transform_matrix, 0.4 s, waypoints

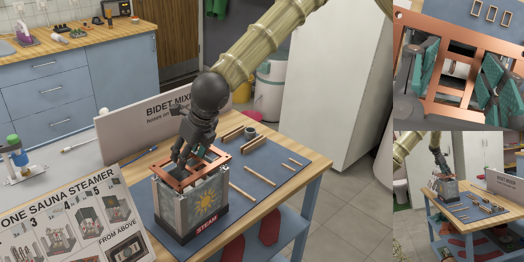R 706 130 243, 35 -5 -94, -13 -99 0, 59. Camera 221 668 788, 54 -64 -54, -77 -64 -2
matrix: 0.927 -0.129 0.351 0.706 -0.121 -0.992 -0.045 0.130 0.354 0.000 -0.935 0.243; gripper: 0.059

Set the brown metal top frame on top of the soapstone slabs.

matrix: 0.928 -0.129 0.350 0.708 -0.121 -0.992 -0.046 0.128 0.353 0.000 -0.936 0.231; gripper: 0.049
